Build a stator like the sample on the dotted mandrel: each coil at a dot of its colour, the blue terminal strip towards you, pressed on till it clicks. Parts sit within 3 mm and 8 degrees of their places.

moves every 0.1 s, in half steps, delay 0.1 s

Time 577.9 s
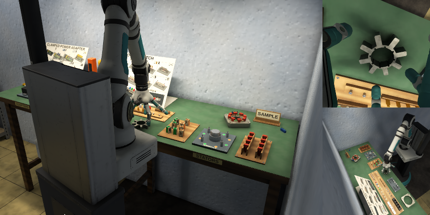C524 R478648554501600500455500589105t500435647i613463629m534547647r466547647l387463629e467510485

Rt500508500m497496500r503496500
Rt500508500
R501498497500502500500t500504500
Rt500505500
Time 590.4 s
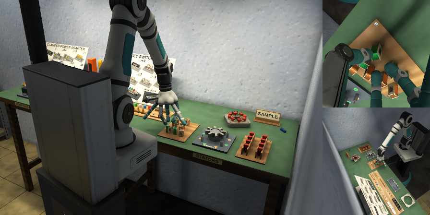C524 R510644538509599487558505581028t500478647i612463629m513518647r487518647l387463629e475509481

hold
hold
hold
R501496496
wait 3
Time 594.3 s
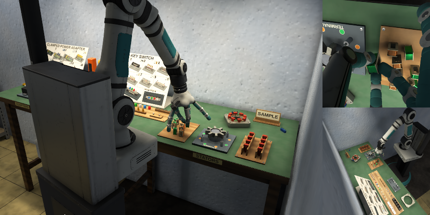C524 R531637522520598501474504596013t500484645i589471645m506509643r489514647l404469642e473505466

R547496464501444496500
R543498466501448496500
R542498468501450496500
R540496469501452497500
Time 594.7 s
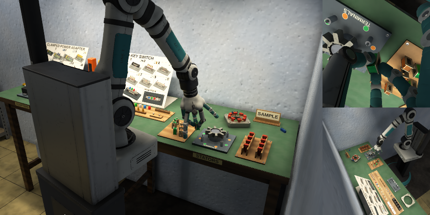C524 R542637515520597511435505575013t500485645i589471645m506509643r489514647l404469642e474504461

R538506470501454497500
R539526472501456497500
R532542476501464497500
R516546486501480497500
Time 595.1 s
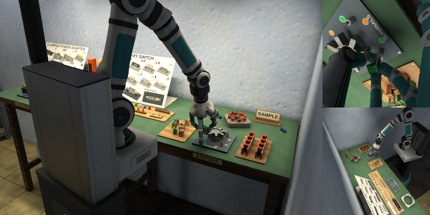C524 R549641510517597518416505554013t500485645i589471645m506509643r489514647l404469642e478505462

R502534495t499510494m496499498r508485490
R497516499t499508496m498501499r508486491
Rt499506497m499502501r507488492
Rt499506497
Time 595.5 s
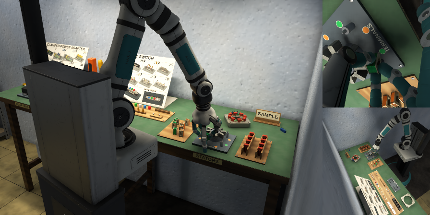C524 R551647509517597519413505549014t500484645i589471645m506509643r489514647l404469642e485507464

Rt499507497
R502498499
R505500502502498499500t499508496m499499499
R506502504
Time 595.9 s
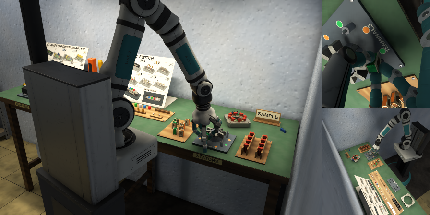C524 R551647509517597519413505549015t500483646i589471645m506511645r490513646l404469642e485507465

R506500504501500502500t499509495
R503496503t499509495m498499499r507488493
R505496502499500503500t499509495
R508496506t499509495
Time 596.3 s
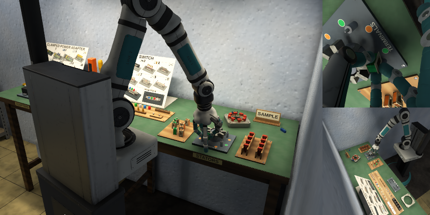C524 R552647510516597520413504549014t500483646i589471645m506510644r490513646l404469642e486507465

R511498507497500503500
R508498506
R505498502
hold
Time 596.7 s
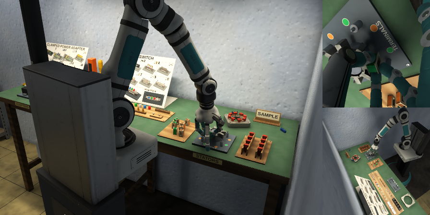C524 R554647512514597518413504549014t500484646i589471645m506510644r490514646l404469642e488508467

hold
Rt499505497m499499499r504493496
Rt500501500m500499500r500499500
Rt500499500m500501500r500501500
Rm501501500r500501500
Rt500499499m501502500r500501499
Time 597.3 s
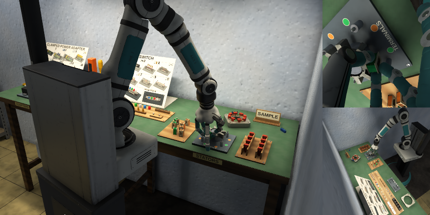C524 R554647512514597518413504549016t500482646i589471645m507510644r489515647l404469642e488508467

Rr499500499
Rt500498499m501502500r499501499
Rt500499500
R494498494
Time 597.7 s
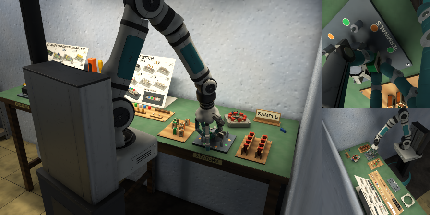C524 R554647512514597518413504549019t500481646i589471645m508512644r488516646l404469642e488508467

R483494487i510497495m502502501l493498495
R476492485t500499501i516495491m503503502r500501501l489496492
R476494492i516495491m503503502l488496491
R478496499i513496491l491497493
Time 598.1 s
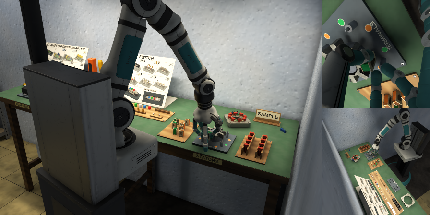C524 R551646510514597518413504549022t500480646i596469642m509514645r488517646l399467639e485507465

R482498509i509497493m502502501l495498495
R488498515i506498494l496499496
R497498516i505499496l496499496
R507496513i503499497l496499496
